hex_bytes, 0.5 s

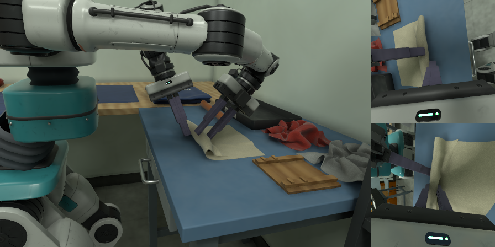R 58 240 646, -62 77 -16, 74 64 19, 26. L 9 248 683, 38 91 -17, -91 33 -24, 0. Base. Camera 1087, 1 31 95, 100 -3 0

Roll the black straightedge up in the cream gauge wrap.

8037F4804806812800ADD800800800800800800FFF800800800
